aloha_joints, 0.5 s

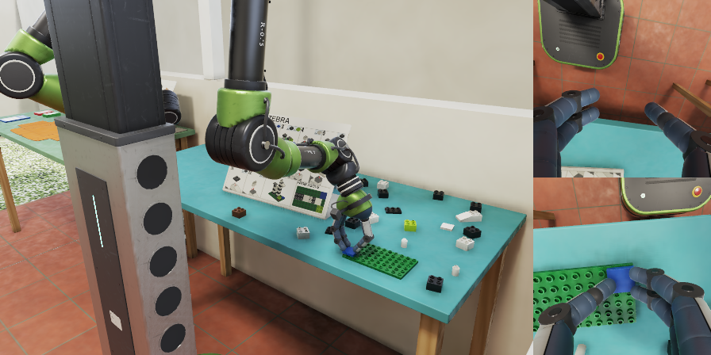R joints -4 -17 94 -39 -81 -79, 333 -266 34, 0 3 -100, -2 100 3, 14, tips 0 -15 145, 12 16 147, -12 16 147. L joints -21 -50 127 -36 -96 -63, 131 270 137, -1 0 -100, -8 100 0, 50, tips 0 34 145, 12 -33 146, -12 -33 146. Torso joints 762. Base. Camera -505 -769 581, 68 64 -35, 68 -73 -2
[-0.364, -0.873, 2.217, -0.624, -1.670, -1.091, 0.39, 0.000, 0.034, 0.145, 0.012, -0.033, 0.146, -0.012, -0.033, 0.146, -0.075, -0.296, 1.634, -0.678, -1.417, -1.382, 0.11, 0.000, -0.015, 0.145, 0.012, 0.016, 0.147, -0.012, 0.016, 0.147, 0.762, 0.000, 0.000, 0.000]

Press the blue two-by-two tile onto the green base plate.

[-0.364, -0.872, 2.217, -0.624, -1.672, -1.092, 0.39, 0.000, 0.034, 0.145, 0.012, -0.033, 0.147, -0.012, -0.033, 0.147, -0.075, -0.286, 1.597, -0.680, -1.396, -1.365, 0.00, 0.000, 0.016, 0.127, 0.012, -0.010, 0.134, -0.012, -0.010, 0.134, 0.762, 0.000, 0.000, 0.000]
